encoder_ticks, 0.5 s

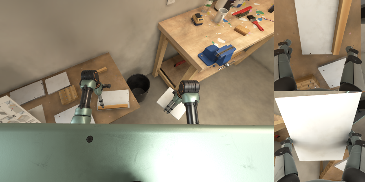R joints -11 1 112 1 -100 -138, 365 -242 118, 3 0 -100, -74 67 -2, 126, tips 0 -81 142, 12 81 142, -12 81 143. L joints 4 3 89 6 -97 5, 426 240 76, -7 -6 -100, -99 -7 7, 126, tips 0 81 142, 12 -81 143, -12 -82 142. Torso joints 851. Base. Camera 114 -1 830, 42 0 -91, 1 -100 0
1928,2061,3324,2064,916,483,126,0,-81,142,12,81,142,-12,81,143,2096,2079,3060,2120,945,2101,126,0,81,142,12,-81,143,-12,-82,142,851,0,0,2048

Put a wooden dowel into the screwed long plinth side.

1927,2061,3325,2063,915,483,126,0,-39,151,12,50,151,-12,51,152,2124,2245,3013,2248,972,2083,112,0,70,145,12,-55,146,-12,-58,146,851,0,0,2048
